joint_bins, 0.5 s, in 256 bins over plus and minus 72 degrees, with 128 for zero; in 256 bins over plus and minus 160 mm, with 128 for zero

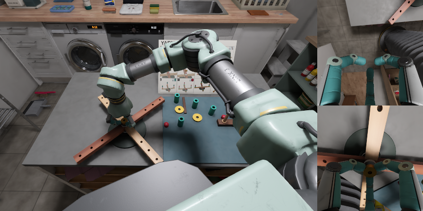R joints 88 16 -109 92 -117 84 -34, 493 -44 72, 0 0 -100, -7 -100 0, 24, tips 0 -20 131, 17 9 131, -18 9 131. L joints 120 65 -105 123 -111 114 -70, 381 320 294, 0 0 -100, 3 -100 0, 22, tips 0 19 133, 17 -10 133, -16 -10 133. Torso joints 446. Base. Head -24 50. Camera 97 -29 627, 59 -26 -77, -40 -92 0

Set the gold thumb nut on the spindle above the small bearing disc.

117 130 144 128 110 145 225 16 128 128 128 128 128 128 128 128 128 127 128 128 128 128 127 129 40 128 128 128 128 128 128 128 128 128 131 128 128 128 128 128
